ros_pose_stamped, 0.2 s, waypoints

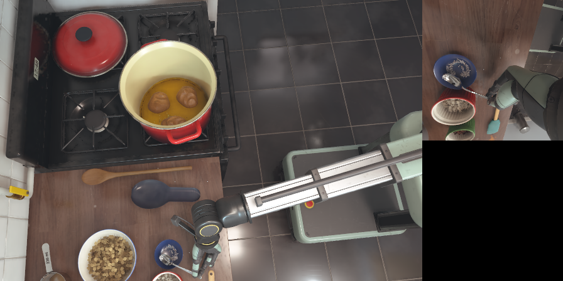R 782 261 46, 38 83 -41, -42 -24 -88, 0, tips 14 40 124, 24 50 126, 5 52 126, -11 43 56. Camera 739 177 1059, -4 -29 -96, -100 10 1
pose: {position: {x: 0.7818, y: 0.2609, z: 0.0465}, orientation: {x: -0.785, y: 0.294, z: -0.039, w: 0.543}}
gripper: {position: 0.0000}
thumb: {thumb_x: 0.0140, thumb_y: 0.0399, thumb_z: 0.1241}
index: {index_x: 0.0237, index_y: 0.0501, index_z: 0.1256}
middle: {middle_x: 0.0051, middle_y: 0.0523, middle_z: 0.1255}
ring: {ring_x: -0.0107, ring_y: 0.0428, ring_z: 0.0555}

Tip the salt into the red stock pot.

pose: {position: {x: 0.7728, y: 0.2483, z: 0.0491}, orientation: {x: -0.777, y: 0.209, z: -0.069, w: 0.590}}
thumb: {thumb_x: 0.0162, thumb_y: 0.0565, thumb_z: 0.1176}
index: {index_x: 0.0209, index_y: 0.0402, index_z: 0.1215}
middle: {middle_x: 0.0053, middle_y: 0.0449, middle_z: 0.1211}
ring: {ring_x: -0.0102, ring_y: 0.0424, ring_z: 0.0557}
